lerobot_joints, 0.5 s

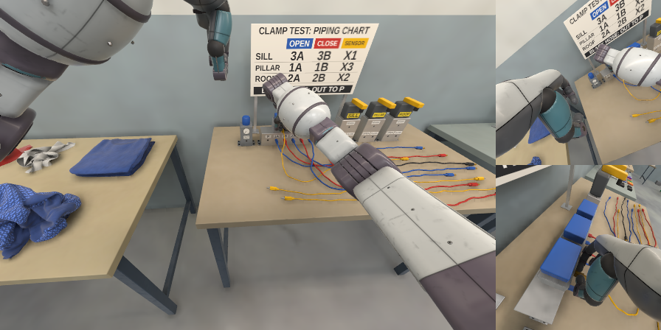R joints 100 16 -48 52 24 -105 113, 995 -238 96, 21 20 -96, -2 -98 -21, 0, tips 22 43 133, 30 71 137, 9 56 79. L joints 122 29 -56 113 67 -115 70, 654 21 430, 0 0 -100, -100 0 0, 13, tips 24 -34 133, 26 -81 135, 8 -55 93. Torso joints 418. Base. Head -4 40. Camera 226 -7 530, 76 -5 -64, -7 -100 0
{"right_j1.pos": 99.5, "right_j2.pos": 16.0, "right_j3.pos": -48.1, "right_j4.pos": 52.1, "right_j5.pos": 23.8, "right_j6.pos": -104.9, "right_j7.pos": 113.0, "right_grip.pos": 0, "right_thumb_x.pos": 21.5, "right_thumb_y.pos": 43.4, "right_thumb_z.pos": 133.1, "right_index_x.pos": 30.3, "right_index_y.pos": 70.5, "right_index_z.pos": 137.4, "right_middle_x.pos": 8.8, "right_middle_y.pos": 55.7, "right_middle_z.pos": 78.8, "left_j1.pos": 121.7, "left_j2.pos": 28.6, "left_j3.pos": -55.5, "left_j4.pos": 113.1, "left_j5.pos": 66.9, "left_j6.pos": -114.9, "left_j7.pos": 70.2, "left_grip.pos": 11, "left_thumb_x.pos": 24.0, "left_thumb_y.pos": -34.5, "left_thumb_z.pos": 133.3, "left_index_x.pos": 25.9, "left_index_y.pos": -81.4, "left_index_z.pos": 135.0, "left_middle_x.pos": 8.2, "left_middle_y.pos": -54.8, "left_middle_z.pos": 93.2, "t1.pos": 418.4, "forward.pos": 0.0, "left.pos": 0.0, "turn_left.pos": 0.0, "pan.pos": -4.0, "tilt.pos": 40.0}

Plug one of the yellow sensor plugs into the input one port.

{"right_j1.pos": 97.3, "right_j2.pos": 21.8, "right_j3.pos": -48.0, "right_j4.pos": 65.8, "right_j5.pos": 26.9, "right_j6.pos": -109.9, "right_j7.pos": 111.9, "right_grip.pos": 8, "right_thumb_x.pos": 22.4, "right_thumb_y.pos": 35.1, "right_thumb_z.pos": 133.3, "right_index_x.pos": 26.3, "right_index_y.pos": 80.0, "right_index_z.pos": 135.8, "right_middle_x.pos": 8.8, "right_middle_y.pos": 54.7, "right_middle_z.pos": 82.8, "left_j1.pos": 121.7, "left_j2.pos": 28.5, "left_j3.pos": -55.6, "left_j4.pos": 113.0, "left_j5.pos": 66.9, "left_j6.pos": -114.9, "left_j7.pos": 70.2, "left_grip.pos": 11, "left_thumb_x.pos": 23.9, "left_thumb_y.pos": -33.8, "left_thumb_z.pos": 133.5, "left_index_x.pos": 25.7, "left_index_y.pos": -80.8, "left_index_z.pos": 135.2, "left_middle_x.pos": 8.2, "left_middle_y.pos": -54.9, "left_middle_z.pos": 93.2, "t1.pos": 418.5, "forward.pos": 0.4, "left.pos": 0.0, "turn_left.pos": 0.0, "pan.pos": -4.1, "tilt.pos": 40.0}
